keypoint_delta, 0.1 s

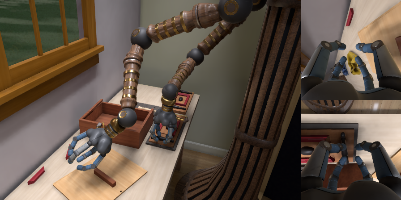R 104 810 1108, -7 100 -1, -89 -7 -45, 47, tips 0 -33 179, 33 0 179, 0 34 179, -33 -1 178. L -282 720 802, -74 62 -25, 23 59 78, 50, tips 0 35 179, 35 0 178, 0 -34 179, -34 0 179. Base. Camera 867, 2 46 89, 100 -5 0

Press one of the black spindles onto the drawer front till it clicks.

R501513500505499501497499497t500499500i500500500m500500500r500500501 L500500500502503503500498496i500500500m500500500r500500500 B500500500
